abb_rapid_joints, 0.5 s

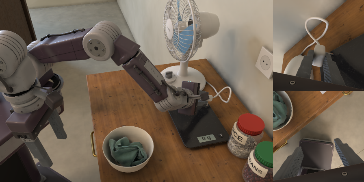R joints -29 4 105 -1 63 9, 360 -27 213, 13 5 -99, 35 -94 0, 71. L joints 12 58 78 -85 50 57, 567 504 67, 22 83 -51, 21 -55 -81, 23. Torso joints 572. Camera 729 -243 711, -40 65 -65, 85 53 0
T_ROB_R: MoveAbsJ [-28.9,3.8,105.0,-1.2,63.0,9.1], vmax, fine, tool0;
T_ROB_R: g_MoveTo 70.6;
T_ROB_L: MoveAbsJ [12.4,58.3,78.0,-85.0,50.0,56.9], vmax, fine, tool0;
T_ROB_L: g_MoveTo 23.1;
Set_torso [571.8];

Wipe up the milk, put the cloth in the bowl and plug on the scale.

T_ROB_L: MoveAbsJ [12.7,53.3,90.3,-97.9,44.7,90.9], vmax, fine, tool0;
T_ROB_L: g_MoveTo 13.7;
